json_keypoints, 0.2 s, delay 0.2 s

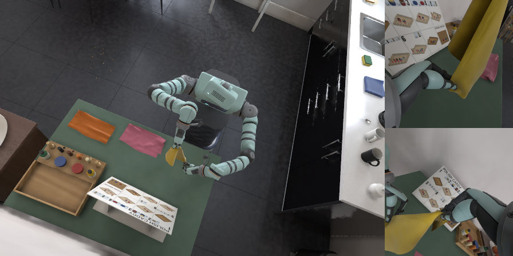R 647 -111 1097, 20 1 -98, 98 1 20, 0, tips 13 32 105, 18 41 105, 2 38 105. L 649 -27 914, -53 -48 -70, -79 59 19, 0, tips 14 -35 106, 19 -45 106, 7 -44 107. Base. Camera 1077 -87 2214, -45 1 -89, -35 92 19
{"right": {"points": [622.8, -111.4, 1214.5, 637.4, -110.7, 1094.9, 657.0, -110.6, 1099.0], "thumb": [12.7, 32.4, 104.9], "index": [18.1, 40.5, 105.0], "middle": [2.5, 38.0, 104.5]}, "left": {"points": [712.2, 31.5, 997.3, 640.7, -20.8, 915.8, 656.5, -32.5, 912.0], "thumb": [14.0, -34.8, 105.7], "index": [18.9, -45.3, 106.5], "middle": [7.0, -43.8, 106.8]}, "base": [0.0, 0.0, 0.000]}

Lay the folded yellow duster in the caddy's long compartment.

{"right": {"points": [622.9, -111.4, 1214.5, 637.4, -110.8, 1095.0, 657.0, -110.6, 1099.1], "thumb": [16.0, 60.6, 91.2], "index": [15.0, 21.2, 95.2], "middle": [4.6, 30.5, 99.9]}, "left": {"points": [702.7, 48.0, 1016.3, 640.1, -2.9, 926.8, 656.9, -13.3, 923.2], "thumb": [16.7, -68.9, 89.9], "index": [15.7, -24.4, 96.8], "middle": [4.1, -31.8, 100.1]}, "base": [0.0, 0.1, 0.000]}
